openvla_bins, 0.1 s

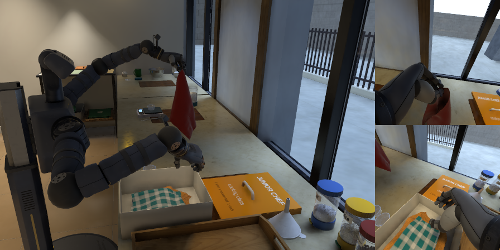R -8 140 1042, -23 65 73, 90 -14 41, 40, tips 15 19 124, 21 74 126, 4 75 126, -13 75 122, -28 77 109. L -21 -281 1477, 51 83 -21, -79 36 -50, 0, tips 15 -33 123, 22 -46 124, 4 -45 124, -13 -47 122, -28 -48 110. Base. Camera 707, 1 -94 -35

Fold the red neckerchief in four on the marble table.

128 128 128 128 128 128 108 128 128 128 128 128 128 128 128 128 128 128 128 128 128 128 128 128 128 128 128 128 0 128 128 128 128 128 128 128 128 128 128 128 128 128 128 128 128 128 128
